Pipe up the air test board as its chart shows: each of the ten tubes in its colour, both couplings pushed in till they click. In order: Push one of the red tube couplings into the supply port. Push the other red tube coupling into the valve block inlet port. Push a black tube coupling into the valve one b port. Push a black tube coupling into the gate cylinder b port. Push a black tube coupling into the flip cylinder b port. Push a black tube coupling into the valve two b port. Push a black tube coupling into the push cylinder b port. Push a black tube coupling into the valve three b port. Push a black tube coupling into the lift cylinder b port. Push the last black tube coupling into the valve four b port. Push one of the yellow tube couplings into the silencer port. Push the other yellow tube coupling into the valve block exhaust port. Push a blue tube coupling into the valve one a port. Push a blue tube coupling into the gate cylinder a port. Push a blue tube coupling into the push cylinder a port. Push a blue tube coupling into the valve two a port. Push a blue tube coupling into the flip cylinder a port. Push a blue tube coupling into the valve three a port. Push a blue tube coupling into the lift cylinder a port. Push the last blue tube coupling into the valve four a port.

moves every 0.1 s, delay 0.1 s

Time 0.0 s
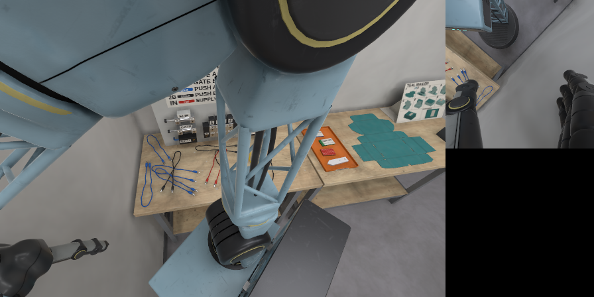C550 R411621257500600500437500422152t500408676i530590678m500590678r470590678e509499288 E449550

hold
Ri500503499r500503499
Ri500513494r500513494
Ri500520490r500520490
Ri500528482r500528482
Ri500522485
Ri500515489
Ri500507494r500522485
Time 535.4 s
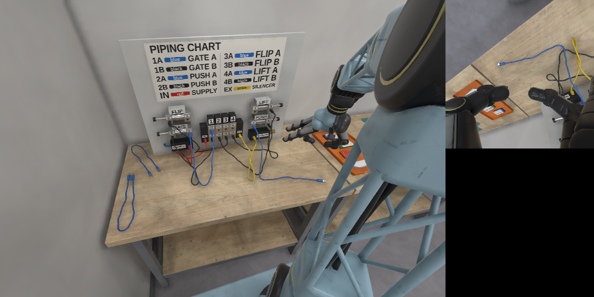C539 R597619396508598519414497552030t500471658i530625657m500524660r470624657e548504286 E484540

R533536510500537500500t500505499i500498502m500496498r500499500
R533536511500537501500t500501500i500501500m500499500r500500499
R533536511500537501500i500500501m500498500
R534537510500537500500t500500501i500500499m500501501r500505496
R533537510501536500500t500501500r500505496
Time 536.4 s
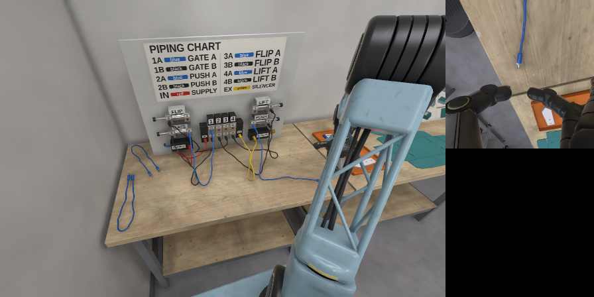C539 R627659405518598502513496599025t500474658i530625657m500523660r470624657e565520327 E484540

R501515500
R500508499
R500503500500500500500
hold
R500499500
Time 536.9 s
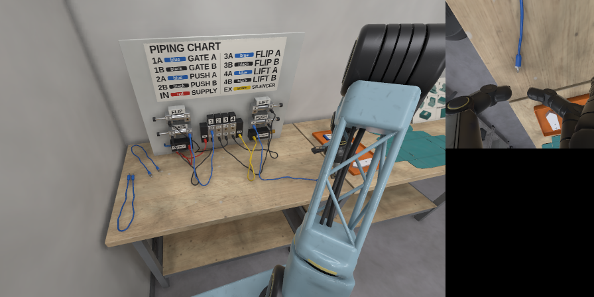C539 R628663405518598502514495599025t500474658i530625657m500523660r470625657e566522329 E484540

hold
hold
R496504500501500499500
R491509501501500497500
R486515501501500495500
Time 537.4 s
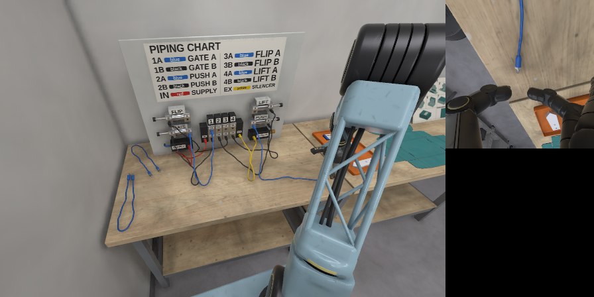C539 R626665405520598503514494599025t500474658i530625657m500523660r470625657e565522330 E484540

R483519502502500495500
R485517501502500495500
R489512500502500496500
R494506500
hold
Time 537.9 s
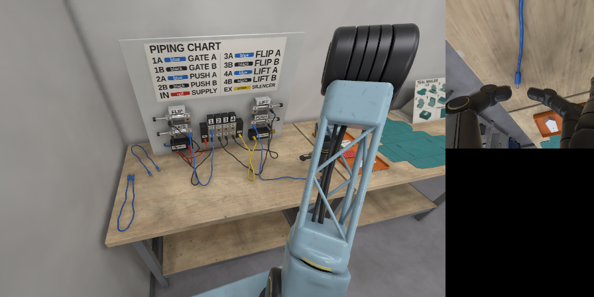C539 R620673406527596506514490599025t500474658i530625657m500523660r470625657e558523334 E484540

hold
hold
R499506500499500495500
R499512500498501490500
R497517502497502488500e469514527
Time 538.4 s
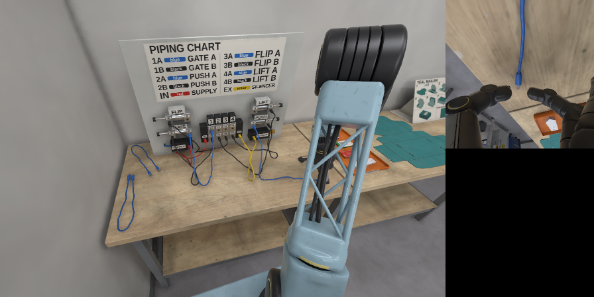C539 R619675406533594505513491599025t500474658i530625657m500523660r470625657e553525338 E484540

R498518501498502487500e470516528
R500515500499501491500
R499510500
R500506499
R500504500
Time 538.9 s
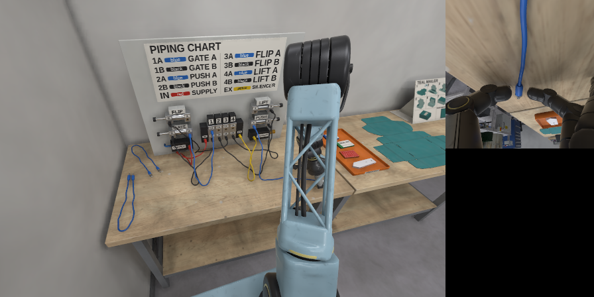C539 R619682406544590502514491599025t500474658i530625657m500523660r470625657e545530347 E484540

hold
R500501500
hold
Rt500503500m500496500
Rt500505500m500495500
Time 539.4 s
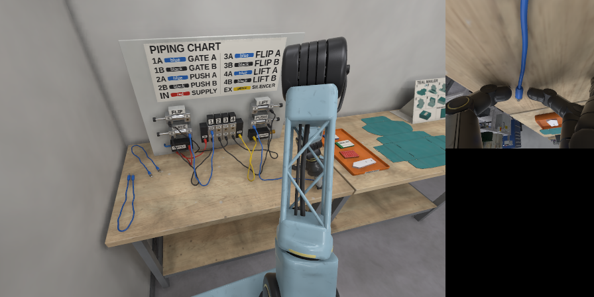C539 R619683406544590502514491599024t500475658i530625657m500523660r470625657e544531347 E484540

Rm500495500
Rt500504500m500495500
Rt500503500m500495500
Rt500503500m500495500
Rt500504500m500495500
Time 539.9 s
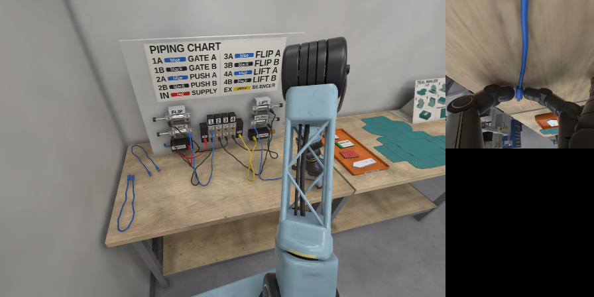C539 R619683406544590502514491599011t500480658i530625657m500515660r470625657e544531347 E484540

Rt500504500m500495500
Rt500504500m500495500
Rt500502498i500499501m500495497r500499501
R500501500i500496503r500496503
R500502500t500504497i500495504m500493496r500495505
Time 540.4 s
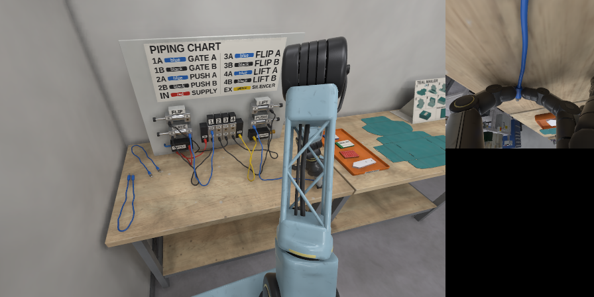C539 R619683406544590502514491599006t500482658i530624658m500512660r470624658e544531347 E484540

R500502500i500495504r500494505
R500502500t500505498i500496503m500492497r500495504
Rt500506498i500496503m500491496
R500503500i500496503r500496503
Rt500506497i500497503m500490495r500497503
hold
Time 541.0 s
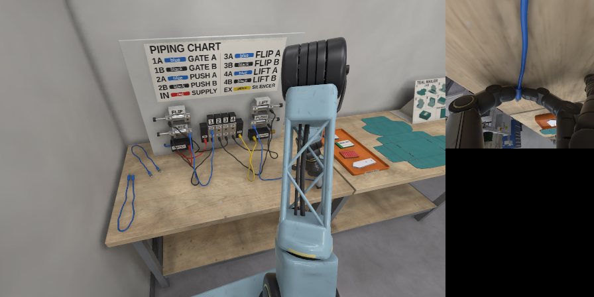C539 R619683406545590502514490599006t500482658i530617663m500512660r470616664e545531348 E484540

Rt500507497i500495504m500488494r500497502
Ri500494504r500502499
Rt500508496m500487493
R500502499t500509496i500494504m500486492r500499500
R500501499
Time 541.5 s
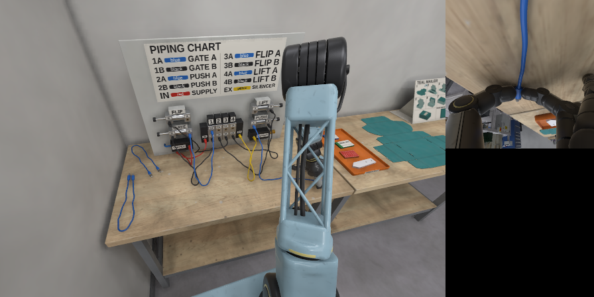C539 R619683406544590503514490598006t500482658i530615664m500512660r470615665e544531347 E484540

R500495500t500510495i500494505m500485491r500496503
R500488500i500493505m500484491r500495503
R499478499499499500500t500510494i500494504m500483490r500495504
R497468499500497500500r500494504
R491461497502490500500t500509495i500494503m500485491r500492505e495475463
